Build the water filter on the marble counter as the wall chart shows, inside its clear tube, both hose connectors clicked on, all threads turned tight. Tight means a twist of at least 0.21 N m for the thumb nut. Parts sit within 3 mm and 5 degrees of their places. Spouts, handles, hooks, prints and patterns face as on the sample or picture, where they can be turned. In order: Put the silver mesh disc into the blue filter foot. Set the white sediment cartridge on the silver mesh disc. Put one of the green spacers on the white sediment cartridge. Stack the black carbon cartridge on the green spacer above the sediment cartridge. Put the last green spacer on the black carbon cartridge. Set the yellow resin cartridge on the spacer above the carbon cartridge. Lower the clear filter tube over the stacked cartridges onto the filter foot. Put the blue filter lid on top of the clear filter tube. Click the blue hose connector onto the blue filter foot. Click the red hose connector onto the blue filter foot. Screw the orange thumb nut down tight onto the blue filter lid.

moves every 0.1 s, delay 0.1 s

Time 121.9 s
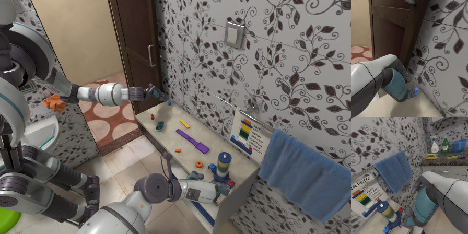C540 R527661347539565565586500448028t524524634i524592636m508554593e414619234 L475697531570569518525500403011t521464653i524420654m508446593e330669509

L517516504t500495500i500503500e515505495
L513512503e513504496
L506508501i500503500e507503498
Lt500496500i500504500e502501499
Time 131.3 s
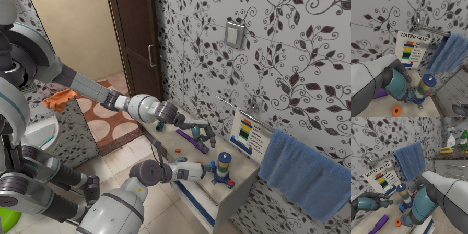C540 R513668376526565571594500466048t521512653i521607654m508554593e418636245 L533668401539569440419496442009t522463654i524421655m509445592e402666487

R476511546500490500500t500510500i500489500e508524523 L489449498499504499500e511485513
R476512545500490500500t500509500i500489500e508524524 L489450498499505499500e512485512
R477510545500491500500t500508500i501489500e508523526 L489450498499505499500e513484511
R477511545499491500500t500509500i501489500e509523528 L490450498499505499500e515482510
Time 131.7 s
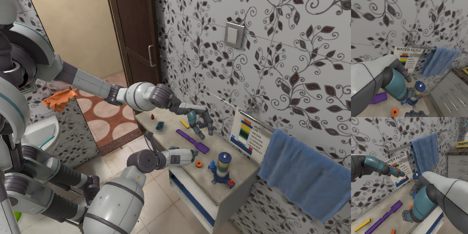C540 R503673396516566574598499480030t521523653i522593655m508554593e422646256 L528646400537568436415497447009t522463654i524421655m509445592e408659492

R477511545499491500500t500509500i501489500e509521528 L490449498499505499500e516481509
R476512546500490500500t500509500i501490500e509520529 L489450499499505499500e516481508
R476511546500490500500t500503500i500496500e509519530 L489450499500504499500e517480507
R476511545500491500500t500503500i500497500e509519531 L490450498500504499500e518479506
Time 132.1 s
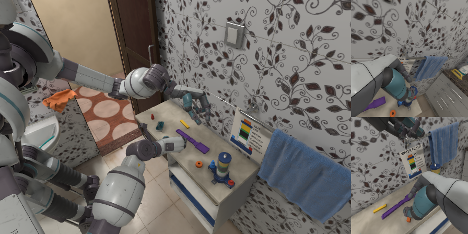C540 R493678417505566575600499494015t521533653i523582655m508554593e426656269 L523624400534567434412498453009t522463654i524421655m509445592e415651495

R477510545500491500500t500500499 L490449498499505499500e519478505
R476511545499491501500t501505499i501494499m500500498 L489450498499505499500e519478505
R476511546499491501500t500502500i500499500m500499500 L489450498499505499500e519477504
R476512546500490500500t500503500i500497500m500500499 L490452498499504499500e519476503
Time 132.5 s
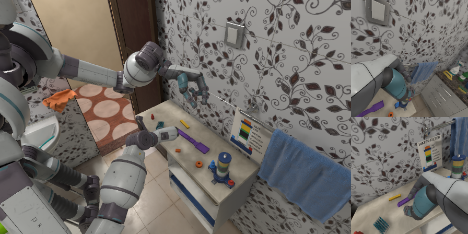C540 R482683437495567574600500507010t522536653i523578654m508554592e431663284 L518602399530565431409499459009t522463654i524421655m509445592e423641497

R477510546500490500500t500507498i501493498m500500497 L492458498499504499500
R477511545499491500500t500499500i500501500m500500501 L493468498500503499500
R477511546499491500500t500498501e508510537 L496480500
R476511546500491500500e510507537 L498490500499501500500
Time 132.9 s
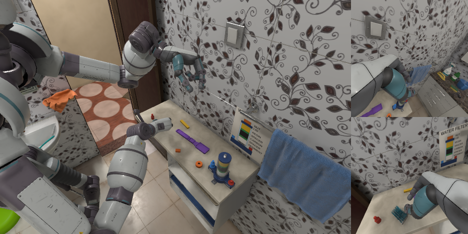C540 R472688458484568572598500522008t522537652i524578654m508554592e435668300 L514587398529565429407500463009t522463654i524421655m509445592e429634497

R477510545500491500500e509505537 L500497500
R477511544500491500500e508505537
R481508537500492500500e507502533
R485508528499494500500e504502525
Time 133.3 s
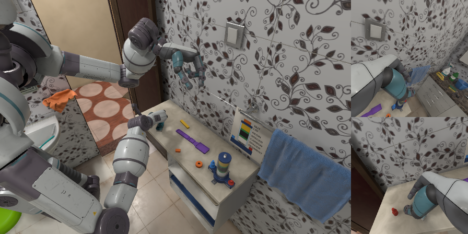C540 R463692477475568569594500535011t521536653i523580654m508554593e439670316 L514587398528564429407500463009t522463654i524421655m509445592e429634497

R492503518500497500500e503500516
R495502509500498500500
R498501503
L500500500
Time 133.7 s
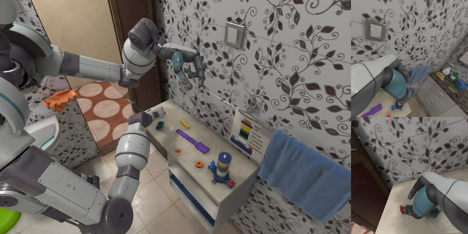C540 R460693482472568568592500538011t521536653i523580654m508554593e440670321 L514586398528564429407500463009t522463654i524421655m509445592e429633497

hold
hold
R497507507
R494514514
R492517517
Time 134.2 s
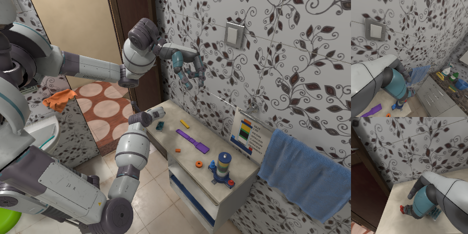C540 R459695484472568568592500538011t521536653i523580654m508554593e438672324 L514586398528564429407500463009t522463654i524421655m509445592e429634497

R492517517t500503500
R493515516t500506500i500497501
R495513513t500506500
R497507507t500505500i501495500
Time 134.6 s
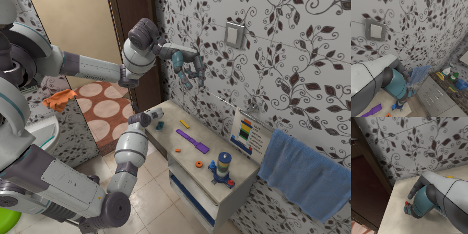C540 R456702492472568568592500538007t522539653i523579655m508554593e435675330 L514586398528564429407500463009t522463654i524421655m509445592e429633497

Rt500505500i501493500e500500501
Rt500505500i501493500
Rt500505500i501494500
R499498500t500504498i500495498m500500499
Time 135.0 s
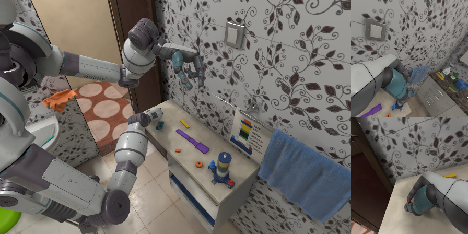C540 R456703493472568568593500538000t522544654i524573656m508554593e435675331 L514586398528564429407500463009t522463654i524421655m509445592e429634497

R498489499t501511496i502489496m500500497
R495479495500501501500t502518493i503482493m500499496
R487474484500503500500t502519493i503482493m500500496e496502487
R479474471500504500500i503481493m500500496
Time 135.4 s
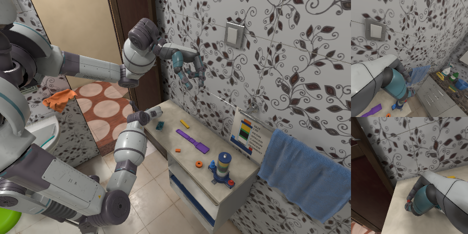C540 R454697491473568568593500537000t521545653i525571655m508554590e434675328 L514586398528564428407500463009t522463654i524421655m509445592e429634497

R487479460500505500500m500500496
R502483454500505500500t503518494m500500496e493498459
R517490453500505500500m500500496e501491456
R527496455500505500500e504488456
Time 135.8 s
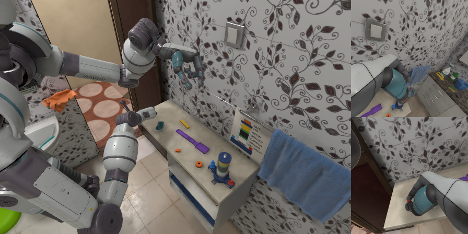C540 R451688473479568570596500529000t520546653i525571655m509554585e430675312 L514586398528564428407500463009t522463654i524421655m509445592e429633497

R533499457500504500500t504518494m500500496e505486458
R535500459500504501500e506483460
R535500460500504500500e506482462
R535500460500504500500m500501498e504481463
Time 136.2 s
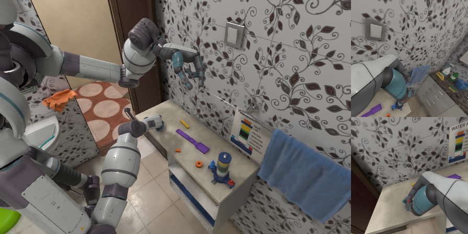C540 R465688455483568572597500523000t521546653i525571655m509554581e431668294 L514586398528564428407500463009t522463654i524421655m509445592e429633497

R535500459500504500500e503481464
R535499460500504500500e503479465
R535501460500505500500e502479467
R536500460500505500500
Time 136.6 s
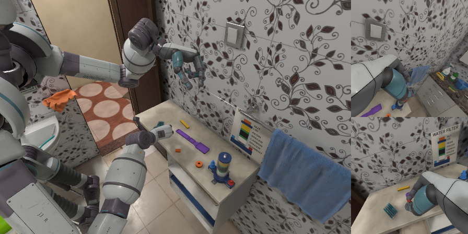C540 R479688436488568573599500517000t521546653i525571655m509555579e432659279 L514587398528564428407500463009t522463654i524421655m509445592e429634497

R535501460500504500500
R535500460500504500500
R535500460500505500500e502476473
R535500460500505500500
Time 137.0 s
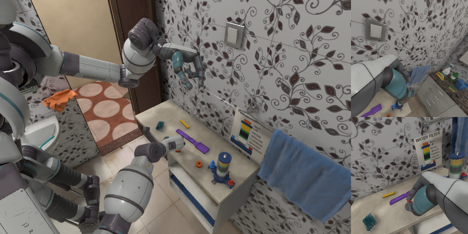C540 R495688418492568573599500510000t521546653i525571655m509555579e432649266 L514586398528564428407500463009t522463654i524421655m509445592e429634497

R535500460500504500500t505518494m500501499
R535500460500504500500
R535500460500505500500
R535500460500505500500e501477482
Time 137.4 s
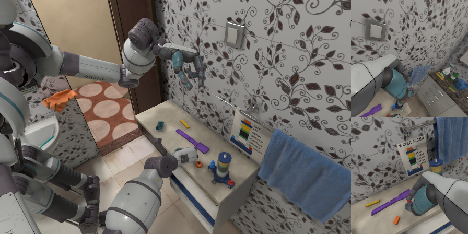C540 R510688400497568574600500504000t522545653i525571655m509556579e431640256 L514586398528564428407500463009t522463654i524421655m509445592e429634497

R535500460499504500500
R535500460499504500500
R535501461500505500500
R536500461500505500500
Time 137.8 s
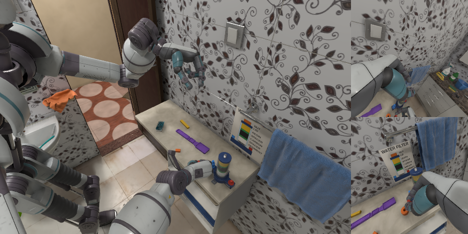C540 R524688382502568573600500497000t522545653i525571655m509556578e432630250 L514587398528564429407500463009t522463654i524421655m509445592e429634497

R538500464500505499500
R541500469500505499500e510486498
R546500481500506500500
R549500494499506500500
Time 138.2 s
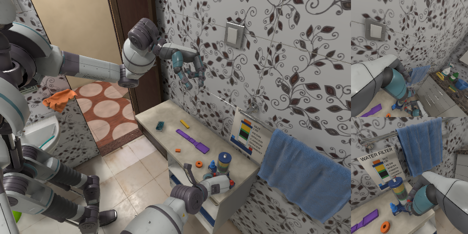C540 R544688366509567573599500488000t522545653i525571655m509556578e436624249 L514586398528564429407500463009t522463654i524421655m509445592e429634497

R539504508499504500500
R527507515500503500500
R514507512
R504504505
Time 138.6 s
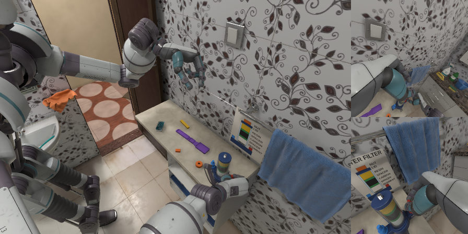C540 R557690369511567573599501485000t522545653i525571655m509556578e443629258 L515587398528564429407500463009t522463654i524421655m509445592e429634497

R500502500
hold
hold
hold
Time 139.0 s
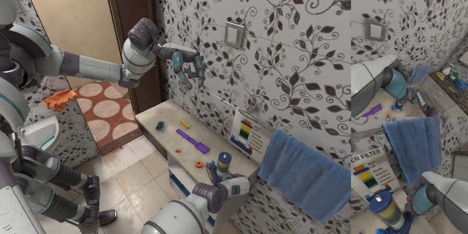C540 R557691369512568573599500484000t522545653i525571655m509556578e443629258 L514586398528564429407500463009t522463654i524421655m509445592e429634497

R499504502498500503500t506526490i504475489
R498506502497500505500t506528489i504473488
R499507501
R499509500i505473488
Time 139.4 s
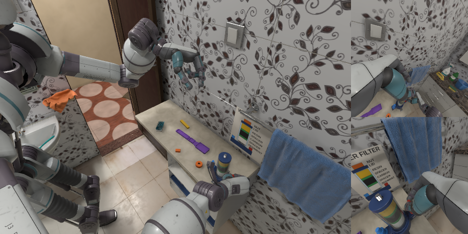C540 R557693370509570571599504484000t523546653i525571655m509556578e445628259 L514586398528564429407500463009t522463654i524421655m509445592e429634497

R500509500
R501510500
R500513500
R499515500
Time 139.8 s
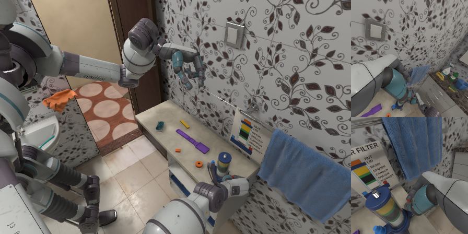C540 R557696370509570571599504484000t523546653i526571655m509556578e444630260 L514586398528564429407500463009t522463654i524421655m509445592e429634497

R499514500
R499515499
Rt500528488i504472487
R498513500
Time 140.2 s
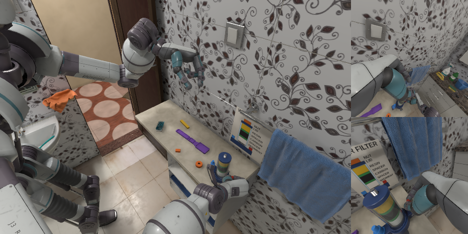C540 R557698370509569572599503484000t525546653i526571655m509556578e444631261 L514586398528564428407500463009t522463654i524421655m509445592e429634497

R498507501e501499501
R498503500e502497499
R499500500e501497498
R499497499
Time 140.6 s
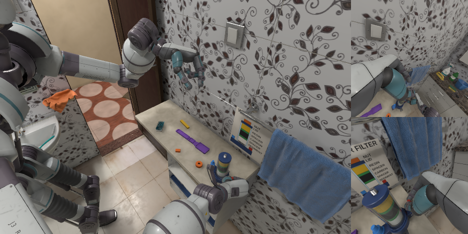C540 R557697370509570571599504484000t522546653i524571655m509556578e445630260 L514587398528564428407499463009t522463654i524421655m509445592e429634497

hold
R499497499
hold
R499498499
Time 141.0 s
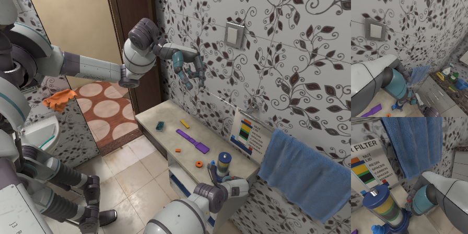C540 R557697370509570571599504484000t521546653i524571655m509556578e445630260 L515586398528564429407500463009t522463654i524421655m509445592e429634497

Rt503521492i504478491
R499499499t501507498i501493498
R499500499t500499500i500501500
hold
Rt500499500
Ri500500499
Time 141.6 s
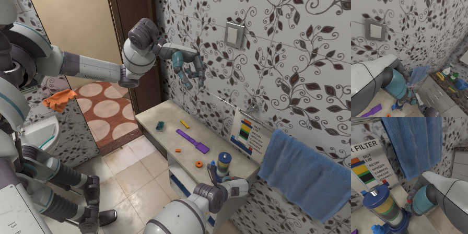C540 R557697370509570571599504484001t521544653i524574655m509556578e445630260 L514586398528564429407500463009t522463654i524421655m509445592e429634497

Rt500497500i500502500
Rt500493500i499505500m500498503
Ri499506500m500500505
Rt500496500i499504500m500499510
R500499500i500501500
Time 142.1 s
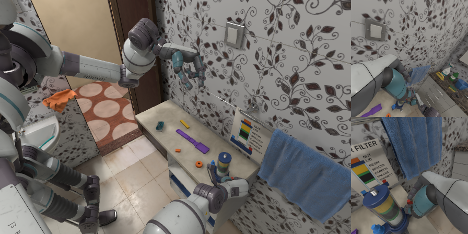C540 R557697370509570571599504484009t521537653i523579655m509555584e445630260 L514586398528564429407500463009t522463654i524421655m509445592e429634497

R500491497m500501505
R498482493t500498500i500501500m500500503
R493475490498498500500t500495500i499505500m500500503
R485474490497495499500t500491501i499508500m500500503
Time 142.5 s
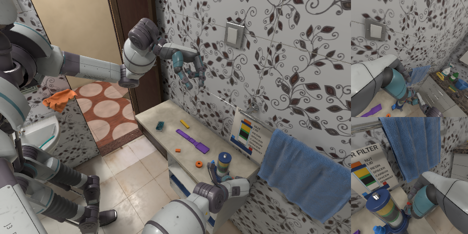C540 R555690367508571570599504485011t521536653i523581655m509555590e444625256 L514586398528564428407500463009t522463654i524421655m509445592e429634497

R475481493494491497500t500489501i498510500m500500502
R464493497491488496500t500490500i499509500m500500502
R460498499490486495500e493478482
R460499499490486495500e494477484
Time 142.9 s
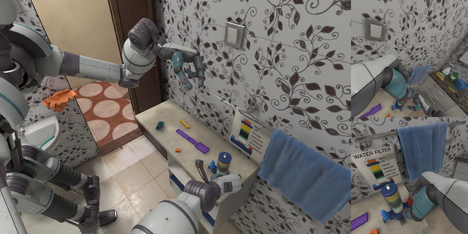C540 R541685366502578562600497501028t521524653i522592655m509555593e440616248 L514586398528564428407500463009t522463654i524421655m509445592e429634497

R462499499491486496500e494480486
R464500500491486496500e495484489
R467501503490486496500
R472501506490486496500
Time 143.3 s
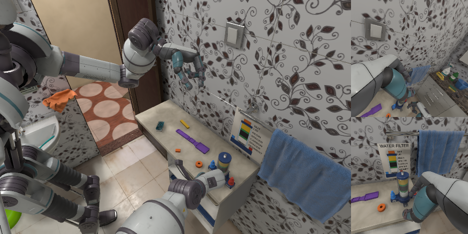C540 R526685366496587550597492522030t521523653i522592655m509555593e437609243 L514586398528564428407500463009t522463654i524421655m509445592e429634497

R477502508491486496500
R482503511491486496500
R487504515490486496500
R492505518490486495500
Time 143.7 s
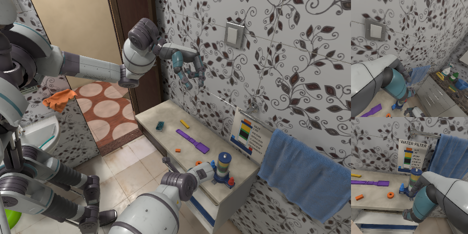C540 R517687370493593535590491542030t521523653i522592655m509555593e440608244 L514586398528564429407500463009t522463654i524421655m509445592e429634497

R498506521490487495500
R503507523490487496500
R509507525490487496500
R512508528491487495500e528503530
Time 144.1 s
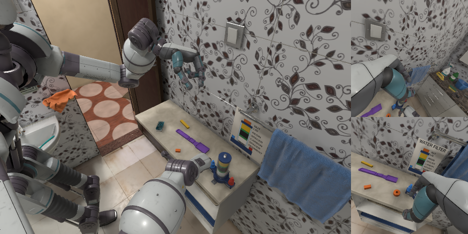C540 R518690379494598519579493561030t521523653i522592655m509555593e450610253 L514586398528564429407500463009t522463654i524421655m509445592e429634497

R517509530491487495500
R520510531490487495500
R519509531491488496500
R517507527493490496500
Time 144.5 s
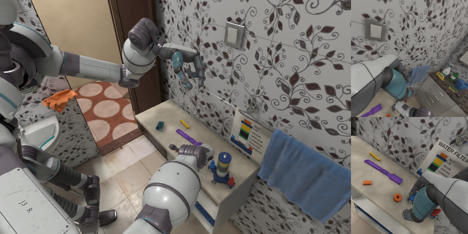C540 R527694392498600505565498576030t521523653i522592655m509555593e463612269 L514587398528564429407500463009t522463654i524421655m509445592e429634497

R511504516495494497500
R504503506498497498500
R501500501500499499500
hold
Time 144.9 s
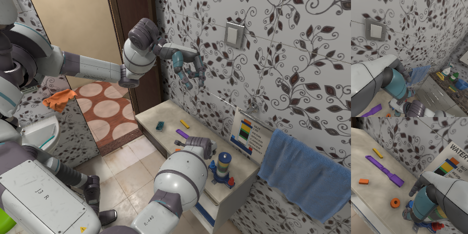C540 R530696396500600500560500580030t521523653i522592655m509555593e467612275 L514586398528564429407500463009t522463654i524421655m509445592e429634497

hold
hold
R496508504
R491516507
